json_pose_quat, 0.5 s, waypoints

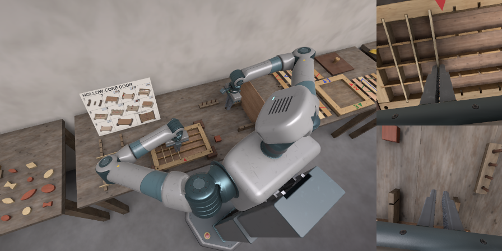R 463 -299 942, 0 0 -100, 97 -26 0, 14. L 418 131 879, 0 0 -100, -26 -96 0, 3. Base. Camera 15 349 1904, 42 -31 -85, -57 -82 2
{"right": {"position": [0.463, -0.299, 0.942], "rotation": [0.000, -0.793, -0.609, -0.001], "gripper": 0.014}, "left": {"position": [0.418, 0.131, 0.879], "rotation": [0.002, 0.991, -0.132, 0.002], "gripper": 0.003}, "base": [0.000, 0.000, 0.000]}

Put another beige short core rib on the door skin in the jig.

{"left": {"position": [0.419, 0.132, 0.867], "rotation": [0.001, 0.991, -0.132, 0.003], "gripper": 0.000}}
